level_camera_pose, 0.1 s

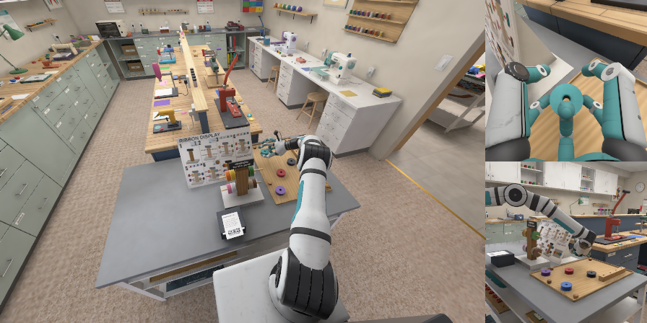R 144 747 833, -80 53 29, 59 77 23, 57, tips 0 -53 147, 50 -17 147, 21 29 148, 13 -17 94, -33 -10 148. Base. Camera 844, 0 71 70, 100 0 0
R536687458420553529559577523057t500500500i500500500m500500500r500500500l500500500 B500500500

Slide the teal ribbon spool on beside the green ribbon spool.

R538684453419550530554583509042m495495498l506503498
